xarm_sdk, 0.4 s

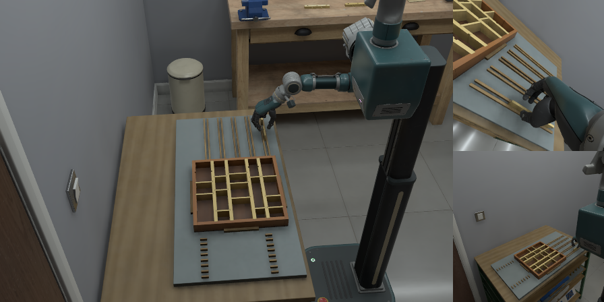R 348 -321 890, 1 0 -100, 100 0 1, 22, tips 15 28 125, 24 65 126, 6 66 125, -10 40 66, -21 39 59. Base. Camera 574 1251 2147, -3 -75 -66, -100 6 -2
arm.set_servo_cartesian([347.8, -321.5, 889.9, 179.5, -0.3, 90.2])
arm.set_gripper_position(199)
arm.move_thumb(14.6, 28.1, 124.7)
arm.move_index(24.2, 65.4, 125.9)
arm.move_middle(6.1, 65.8, 125.2)
arm.move_ring(-9.7, 40.0, 66.0)
arm.move_little(-21.0, 39.2, 59.2)
base.move(0.0, 0.0, 0.0)

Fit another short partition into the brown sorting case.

arm.set_servo_cartesian([347.5, -320.1, 870.6, 179.5, -0.3, 90.2])
arm.set_gripper_position(90)
arm.move_thumb(14.6, 34.1, 123.7)
arm.move_index(24.2, 58.4, 124.9)
arm.move_middle(6.1, 60.8, 125.2)
arm.move_ring(-9.8, 40.2, 65.4)
arm.move_little(-21.5, 39.5, 58.8)
